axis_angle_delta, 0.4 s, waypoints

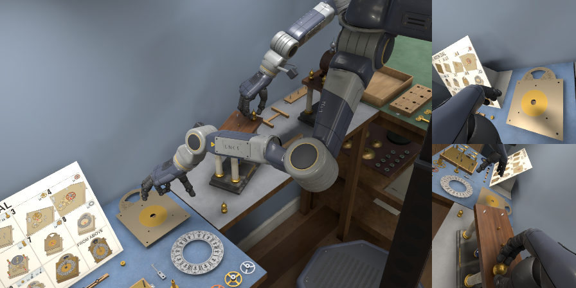R 439 114 1036, 0 -1 -100, 52 86 -1, 18, tips 14 30 124, 23 62 125, 6 63 125, -10 43 56, -22 42 51. L 469 507 992, 0 0 -100, -87 -49 0, 96, tips 13 16 122, 22 -115 120, 4 -116 123, -14 -114 119, -21 -38 54. Base. Camera -210 1108 1889, 49 -60 -63, -80 -59 -7

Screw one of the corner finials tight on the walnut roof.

right position: 0.2 0.0 0.1; rotation: 0.01 0.00 1.00 30.3; gripper: 2.0; thumb: 0.1 -0.1 0.0; index: 0.0 0.2 0.0; middle: 0.0 0.1 0.0; ring: 0.0 -0.2 0.6; little: 0.1 -0.3 0.6
left position: 0.0 0.0 0.0; thumb: -0.1 0.0 0.0; index: 0.0 -0.2 -0.1; middle: 0.0 -0.1 0.0; ring: 0.0 0.0 0.0; little: 0.0 0.1 0.1
base: 0.0 0.0 0.0
